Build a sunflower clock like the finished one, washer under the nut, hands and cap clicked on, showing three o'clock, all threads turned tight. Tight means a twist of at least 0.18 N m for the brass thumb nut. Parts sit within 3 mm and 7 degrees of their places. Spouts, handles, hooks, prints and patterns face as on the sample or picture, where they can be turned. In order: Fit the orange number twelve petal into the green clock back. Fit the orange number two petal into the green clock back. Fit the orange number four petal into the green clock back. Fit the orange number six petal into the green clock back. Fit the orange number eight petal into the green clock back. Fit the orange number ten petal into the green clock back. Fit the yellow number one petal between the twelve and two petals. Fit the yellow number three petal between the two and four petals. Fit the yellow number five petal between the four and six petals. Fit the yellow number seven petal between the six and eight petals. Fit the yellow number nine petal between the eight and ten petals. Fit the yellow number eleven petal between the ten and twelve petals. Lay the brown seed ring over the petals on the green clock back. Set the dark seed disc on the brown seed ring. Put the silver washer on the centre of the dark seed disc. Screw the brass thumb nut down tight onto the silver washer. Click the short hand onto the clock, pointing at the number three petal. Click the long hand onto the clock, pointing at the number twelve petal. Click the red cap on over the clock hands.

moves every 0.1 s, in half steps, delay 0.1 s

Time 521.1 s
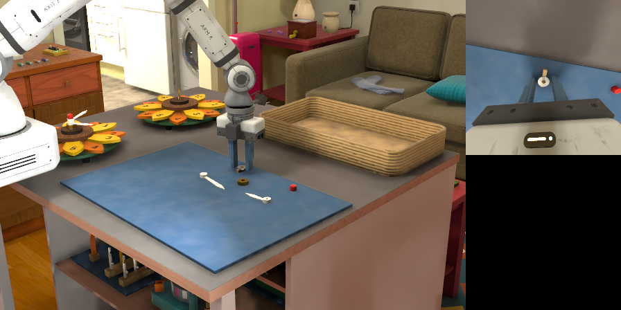C521 R503650622500600500584500446028e444520615

hold
hold
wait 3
R500490500
R499476502
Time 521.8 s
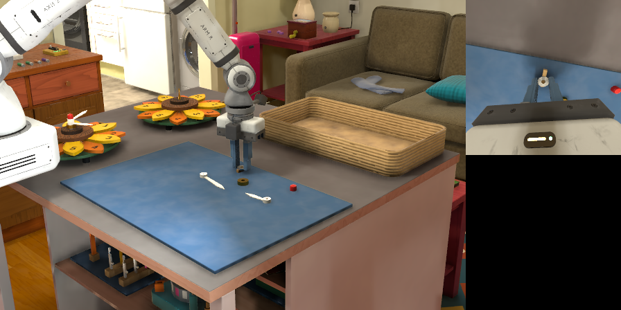C521 R503650622500600500584500446021e444520615

R495454512
R490438524
R481428543
R474426562
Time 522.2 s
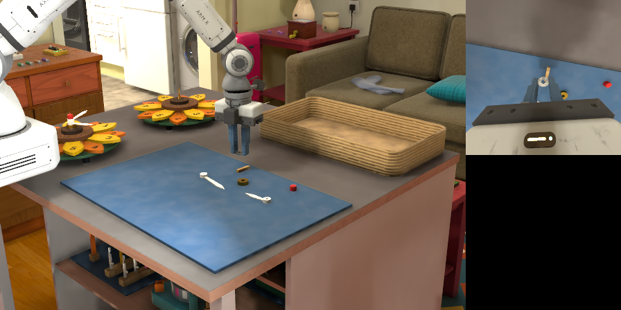C521 R501639626500600500584500446021e440514616

R469434580
R466448589
R463468594
R463486594
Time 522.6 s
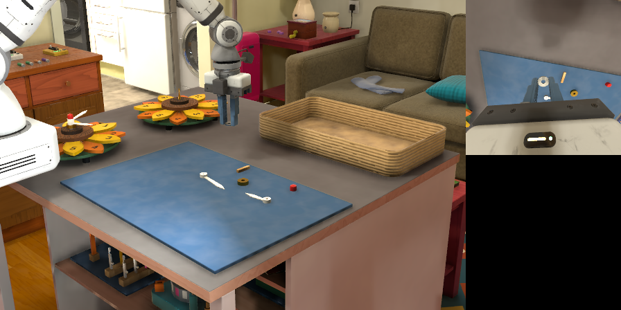C521 R494626643500600499584499446021e430505623

R463496594
R463500594
R461500595
R461500595
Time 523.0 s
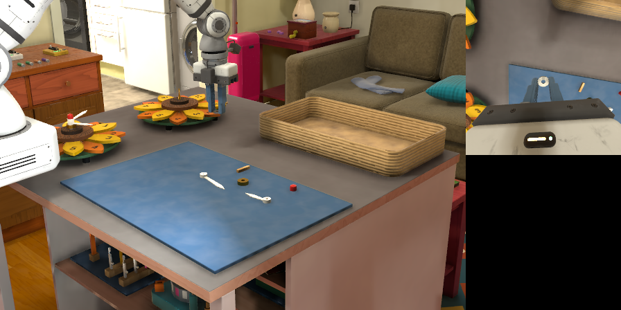C521 R486625663500600499584499446021e425503634

R463500594
R463500594502500499500
R463500594
R463500594
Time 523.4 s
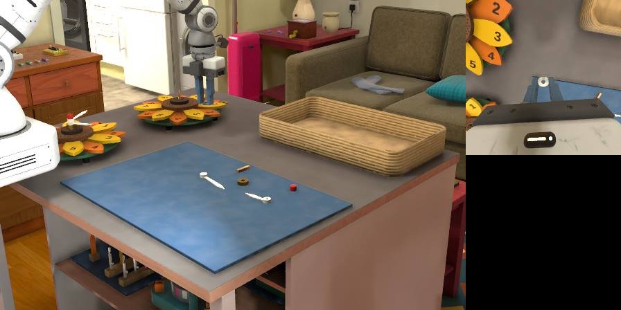C521 R478625684500600500584499446021e421505644

R463500594
R463500592
R463498594
R463498594
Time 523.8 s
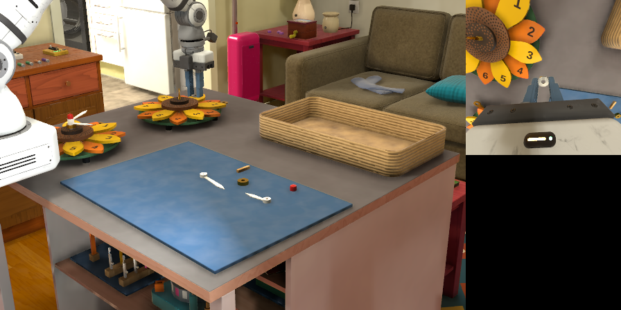C521 R470625704500600499584499446021e417508654

R463500594
R461500593
R464500590
R467500585
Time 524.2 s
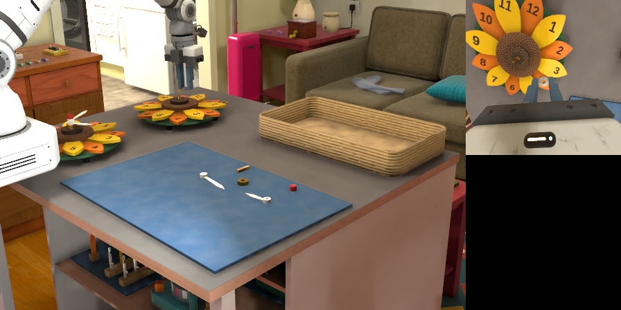C521 R462625724500600499584499446021e413513665

R472502569
R478502552
R488504531
R494508514
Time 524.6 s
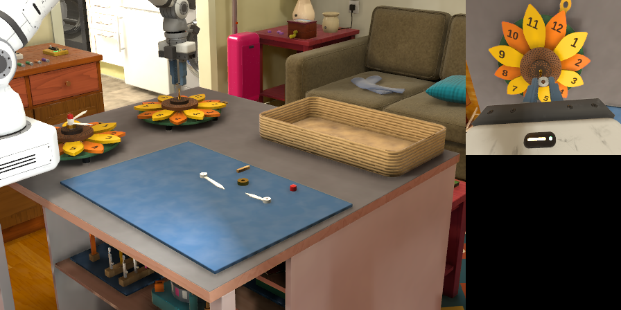C521 R456626738500600500584500446021e410519673

R499508504
R500506500
hold
R499502498
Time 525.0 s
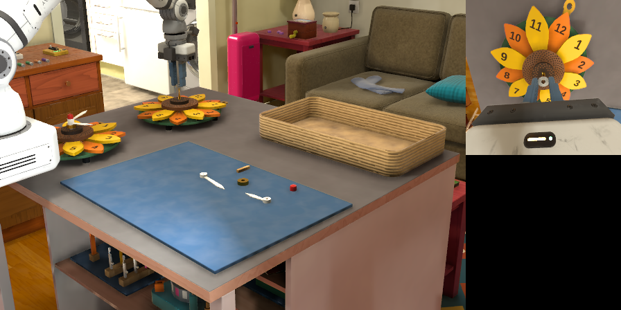C521 R456627739500600500584500446021e410521674

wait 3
R500502500
R500504500
R500508500
R500510500
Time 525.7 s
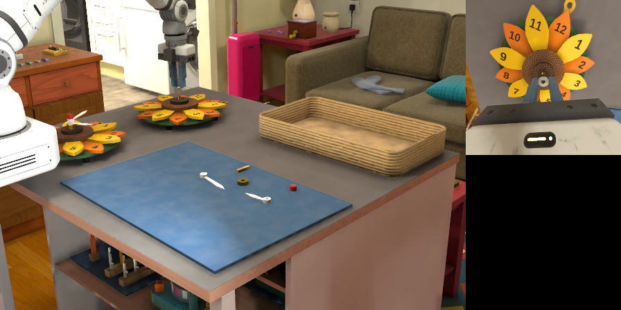C521 R456628739500600500584500446021e410522674

R500512500
R500512500
R499512498
R499510498
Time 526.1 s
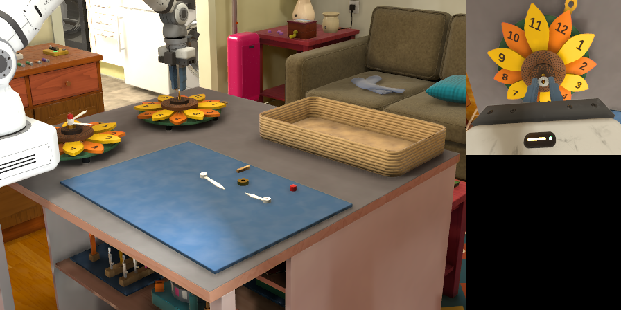C521 R456631739500600500584500446021e411523675

R500510500
R500510500
R500510500
R498510501
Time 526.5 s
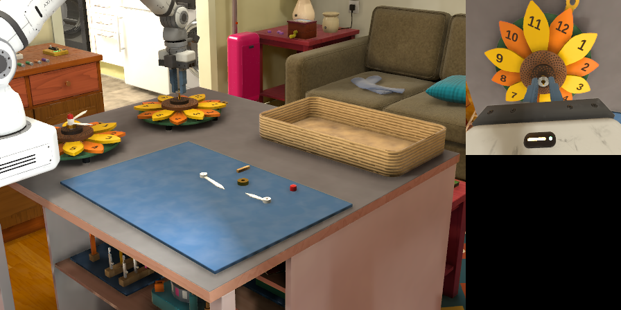C521 R456633739500600500584500446021e411524675

R500512500
R500512500
R499510498
R500514500
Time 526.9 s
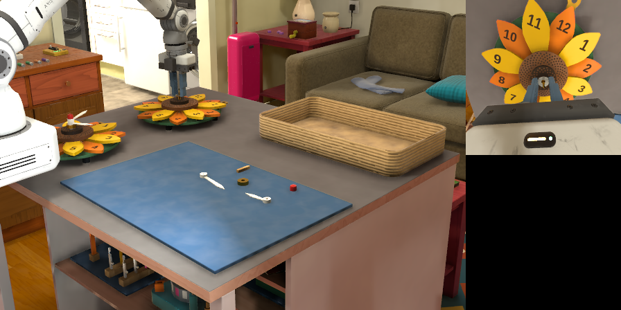C521 R456635739500600500584500446021e412525676

R500514500
R500508500500500500513
hold
R500500500
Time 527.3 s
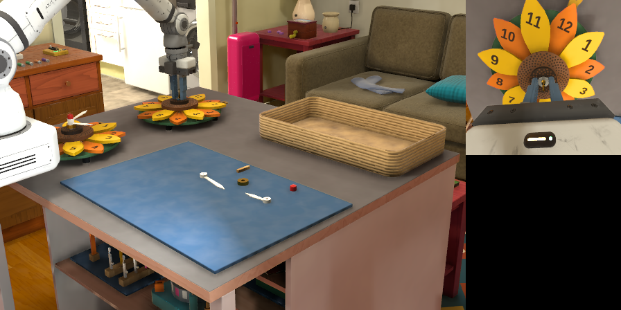C521 R456638739500600500584500446021e412527677

R500500500
hold
hold
hold
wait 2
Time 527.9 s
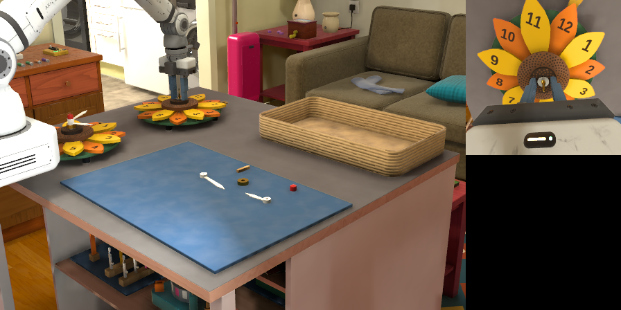C521 R456638739500600500584500446033e412527677

hold
hold
hold
R500490500
R500480500
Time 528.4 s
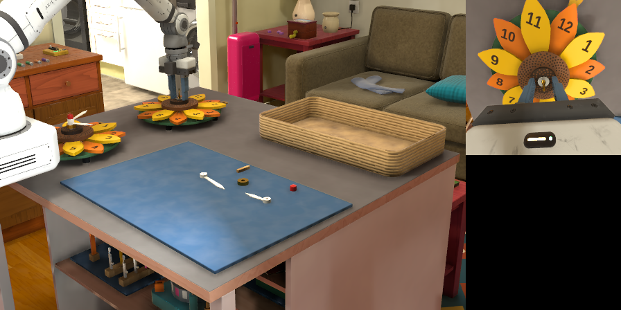C521 R456638739500600500584500446034e412527677

R499462498
R499452498
R501452496
R503460491
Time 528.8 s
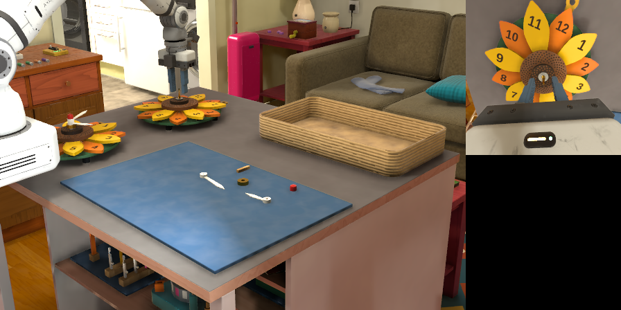C521 R456631739500600500584500446034e411523675

R509476474
R516488456
R523496431500498500500
R529498414500496500504
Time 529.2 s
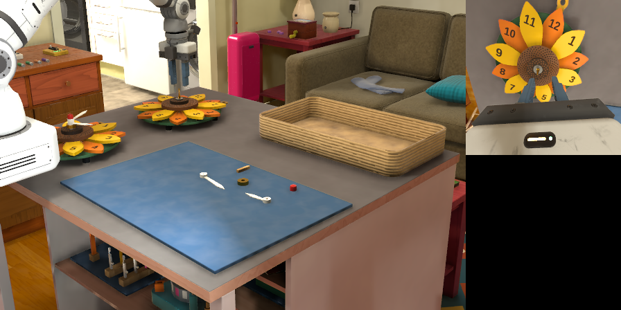C521 R458626734500600500584500446034e411518671

R532500403
R533500401500498500500
R533500399500498500500
R535498398500498500500
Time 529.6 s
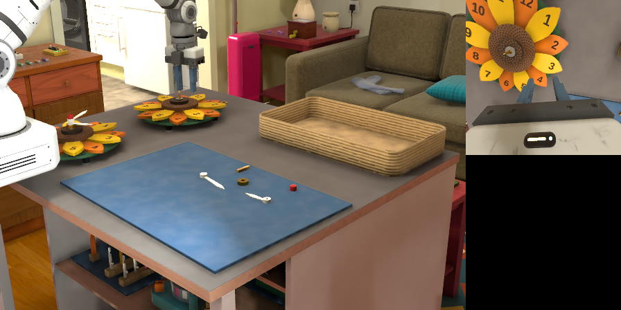C521 R465625714500600500585500448038e414510660

R535500398498498501500
R535500400498496501500
R535500400
R535498398500498500500
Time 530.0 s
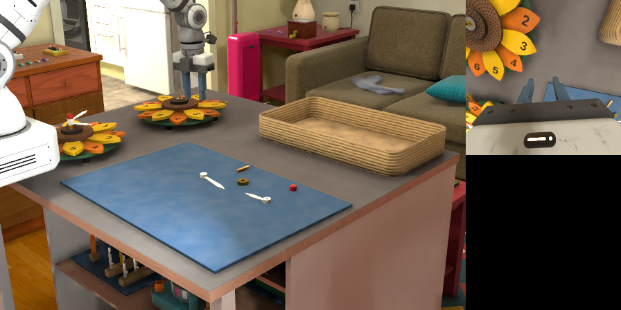C521 R472626692500600500587500450038e418505649

R533498399500498500500
R533500399
R535500398498498499500
R535500398498496499500
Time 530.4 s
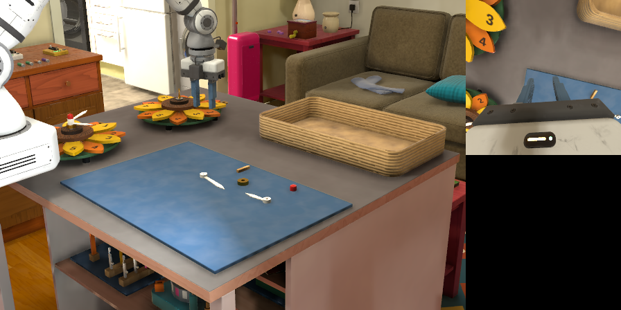C521 R479625670500600501587501451038e422502638

R535500398
R535500398500498500500
R535500398500498500500
R533500399498496501500
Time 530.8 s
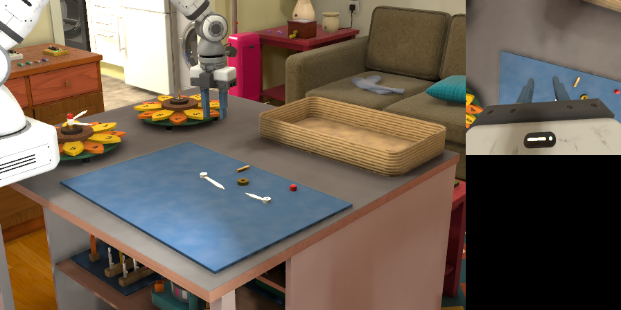C521 R487626648500600501588500453038e425501627

R533500401
R535502400500498500500
R535514398500498500500
R533528401
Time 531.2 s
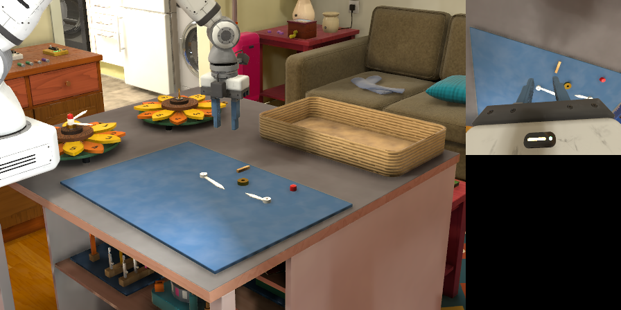C521 R495626627500600501589501455038e429502616

R530544410498498499500
R525552424498496499500
R518554447
R511550467
